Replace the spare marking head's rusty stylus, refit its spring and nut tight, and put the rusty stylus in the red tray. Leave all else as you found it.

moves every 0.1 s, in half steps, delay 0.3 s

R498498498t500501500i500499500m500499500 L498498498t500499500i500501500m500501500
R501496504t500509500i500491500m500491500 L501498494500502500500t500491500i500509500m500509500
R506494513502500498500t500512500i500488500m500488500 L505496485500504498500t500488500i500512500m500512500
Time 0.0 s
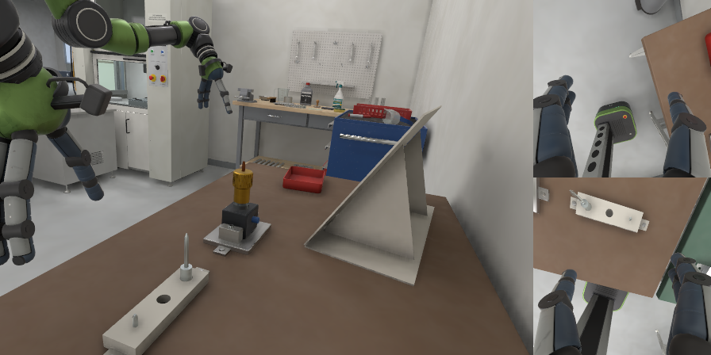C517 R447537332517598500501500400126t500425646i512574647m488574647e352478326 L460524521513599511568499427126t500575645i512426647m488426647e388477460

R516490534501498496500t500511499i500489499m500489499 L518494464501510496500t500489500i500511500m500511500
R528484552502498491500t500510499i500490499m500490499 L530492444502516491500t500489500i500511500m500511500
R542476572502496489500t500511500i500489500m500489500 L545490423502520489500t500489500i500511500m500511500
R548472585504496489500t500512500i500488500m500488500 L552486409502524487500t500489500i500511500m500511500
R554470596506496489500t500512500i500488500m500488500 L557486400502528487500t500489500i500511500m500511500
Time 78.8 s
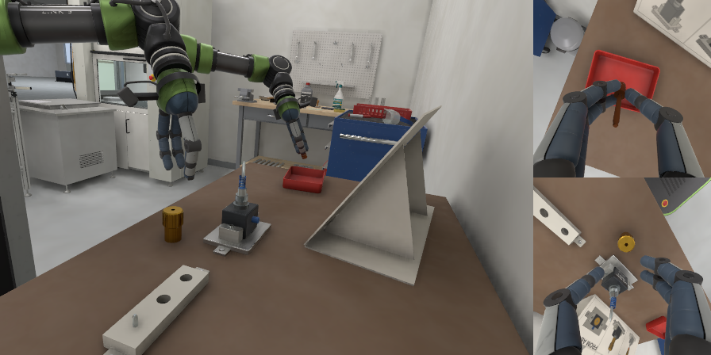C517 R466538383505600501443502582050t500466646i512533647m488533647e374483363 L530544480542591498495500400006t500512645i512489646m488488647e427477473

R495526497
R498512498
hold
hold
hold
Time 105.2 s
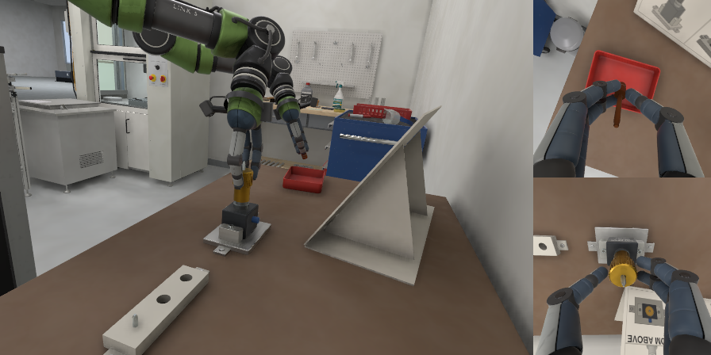C517 R493541391502600502513498599039t500471645i512528646m488528647e417460378 L530544480542591498495500400006t500512645i512490646m488489646e426477473

R498498498500374500500
R498498498500374498500
R500498498501386496500t500504500i500496500m500495500
R500498498501406496500
R500498500502436498500t500504500i500496500m500495500
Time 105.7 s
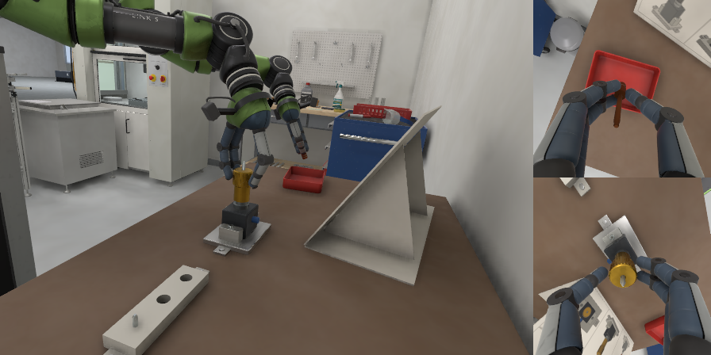C517 R493540391499600500419499559039t500471645i512528646m488528647e399474372 L530544480542591498495500400006t500512645i512490646m488489646e426477473

Rt500504500i500496500m500499500
Rt500504500i500496500
Rt500502500i500498500m500497499
Rt500507498i500493498m500492498
Rt500512495i500489496m500487496
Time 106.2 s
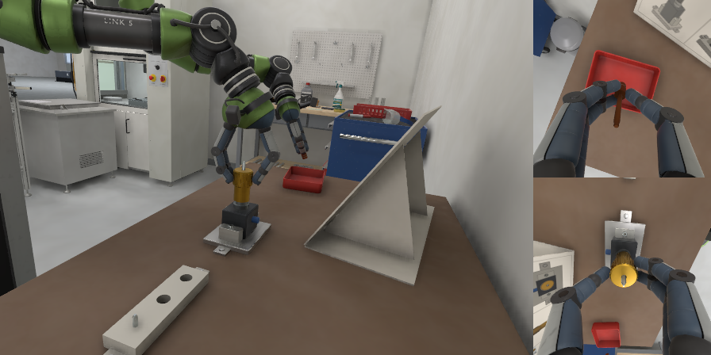C517 R493540391500600500402500517031t500476645i512524647m488525647e394477368 L530544480542591498495500400006t500512645i512490646m488489646e427477473

R498500498500510500500t500519492i500483494m500482494
R497498496500530500500t500523490i500481493m500480493
R495498497500562500500i500480493m500479492
R495498497500592500500m500479493
R496498499500614500500
R496498499498622498500
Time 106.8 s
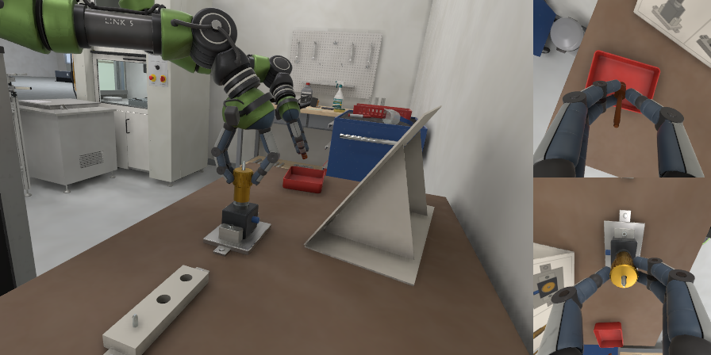C517 R493541391500600500404500528027t500478644i512523646m488523646e395476369 L530544480542591498495500400006t500512645i512490646m488489646e426477473

R496498499500626498500
R496498499500626498500
R496498499501626496500
R496498499503626495500
R496498499505626495500
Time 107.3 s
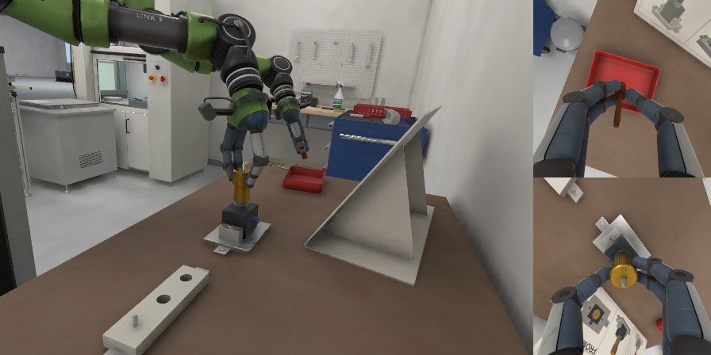C517 R493541391501600501460500592027t500478644i512522646m488522646e408468376 L530544480542591498495500400006t500512645i512490646m488489646e426477473

R496498499507628495500
R496498499509626494500
R496498499511626496500
R496498499514626497500
R498498500514628499500
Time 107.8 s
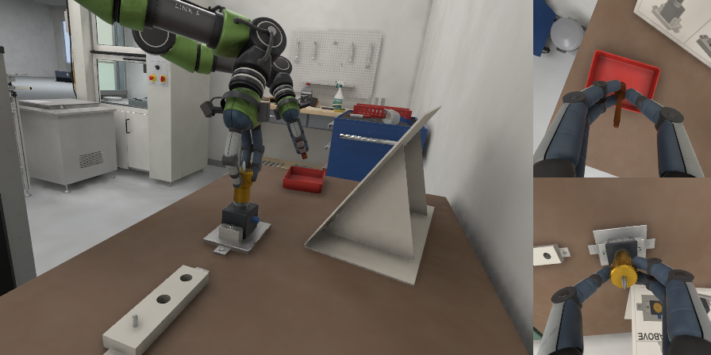C517 R493541391506600501553496585027t500478644i512522646m488522646e422456378 L530544480542591498495500400006t500512645i512490646m488489646e426477473

R498498500513628502500
R500498500513626504500
R500498500511626506500
R502498500509628506500
R502498500507628507500
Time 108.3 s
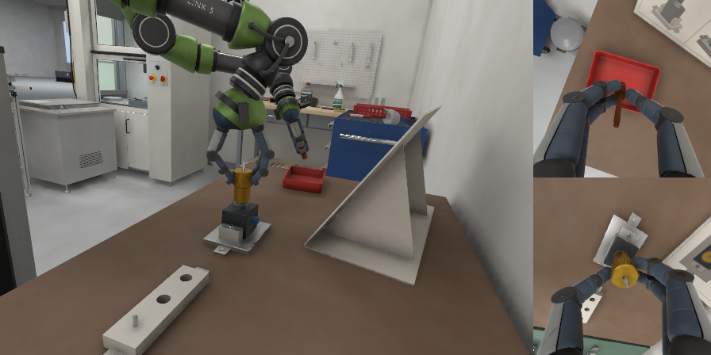C517 R492541391508600500600492505027t500479644i512523646m488523647e426453372 L530544480542591498495500400006t500512645i512490646m488489646e426477473

R502498498507628507500
R502498498505628505500
R502498498505628503500
R500498498504628501500
R500498498504628499500
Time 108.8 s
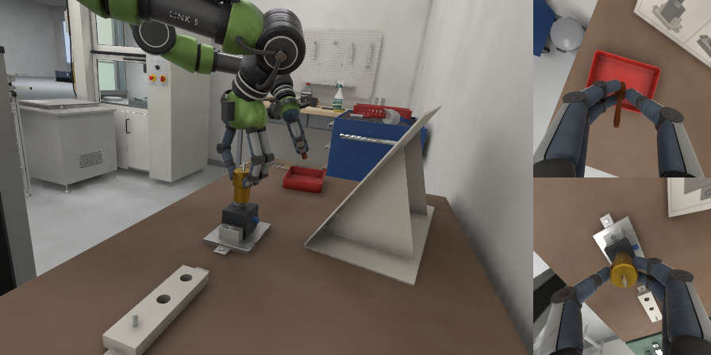C517 R493541392502600499561498420027t500478644i512522646m488522646e418462365 L530544480542591498495500400006t500512645i512490646m488489646e426477473

R500498498504628499500
R499498496502628498500
R500498498501616496500
R500498498501594496500
R500498498501564496500t500512496i500491497m500490497
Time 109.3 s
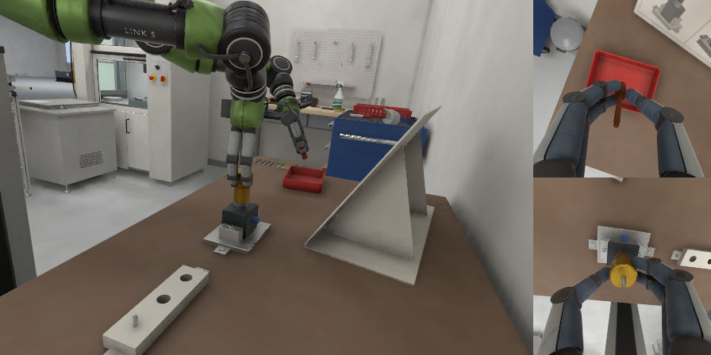C517 R493541392499600499468499405027t500478644i512522646m488522646e401474363 L530544480542591498495500400006t500512645i512490646m488489646e426477473

R498498498501534496500t500499500i500499500m500499500
R498498498501502496500t500499500i500501500m500501500
R498498498502470498500t500498500i500503500m500503500
R498498498500438500500t500498500i500504500m500503500
R498498498500408500500
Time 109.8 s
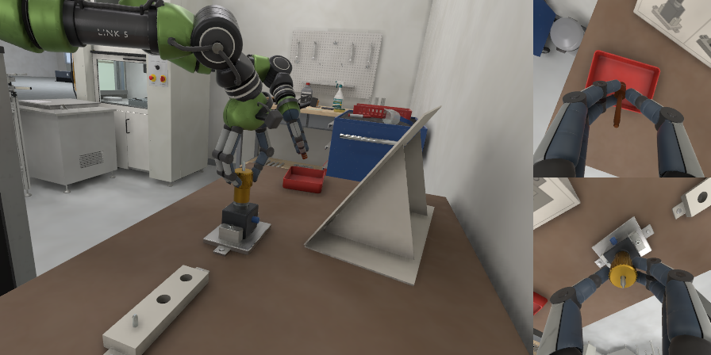C517 R493541391500600500423500436030t500475645i512522646m488523647e395477363 L530544480542591498495500400006t500512645i512490646m488489646e426477473

R498498498500388500500m500502500
R498498500502378500500m500502500
R498496500502374500500
R496496501502374498500
R496496499501374496500t500499500i500501500m500501500
